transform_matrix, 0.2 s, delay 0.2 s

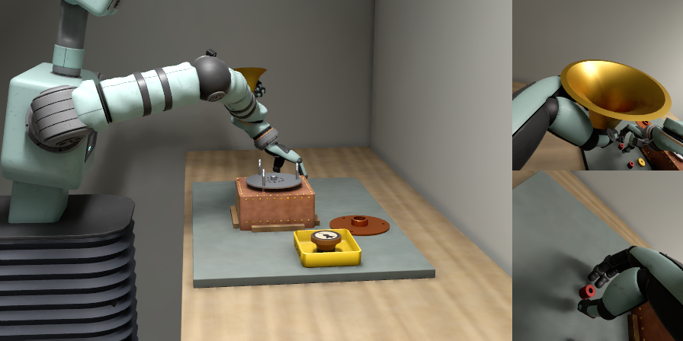R 578 67 879, 0 0 -100, 94 -34 0, 27, tips 12 19 105, 20 59 106, 6 59 106. L 499 304 1078, 0 -95 -31, -100 0 0, 28, tips 14 -19 104, 20 -59 105, 6 -60 105. Base. Camera 349 -1661 1363, 8 97 -25, 100 -9 -1
right matrix: 0.342 0.940 0.004 0.578 0.940 -0.342 -0.001 0.067 0.000 0.004 -1.000 0.879; gripper: 0.027; thumb: 0.012 0.019 0.105; index: 0.020 0.059 0.106; middle: 0.006 0.059 0.106
left matrix: -0.003 -1.000 0.002 0.499 -0.308 -0.001 -0.951 0.304 0.951 -0.003 -0.308 1.078; gripper: 0.028; thumb: 0.014 -0.019 0.104; index: 0.020 -0.059 0.105; middle: 0.006 -0.060 0.105
base: 0.000 0.000 0.000

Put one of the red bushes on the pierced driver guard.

right matrix: 0.342 0.940 0.005 0.578 0.940 -0.342 -0.001 0.066 0.001 0.005 -1.000 0.872; gripper: 0.014; thumb: 0.012 0.025 0.105; index: 0.020 0.053 0.106; middle: 0.006 0.053 0.106
left matrix: -0.003 -1.000 0.002 0.498 -0.310 -0.001 -0.951 0.304 0.951 -0.003 -0.310 1.079; gripper: 0.013; thumb: 0.016 -0.032 0.101; index: 0.020 -0.053 0.104; middle: 0.005 -0.053 0.103
